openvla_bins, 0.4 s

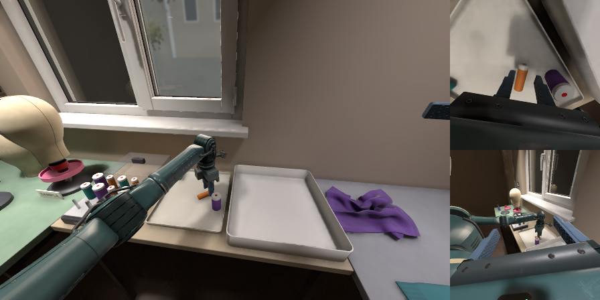R 251 -16 155, -87 -19 46, 48 -57 66, 110. L -68 162 619, 0 87 50, 51 43 -75, 40. Base. Camera 493, 0 -87 -50

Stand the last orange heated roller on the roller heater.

128 128 128 128 128 128 255 128 141 140 128 128 128 92 128 128 128
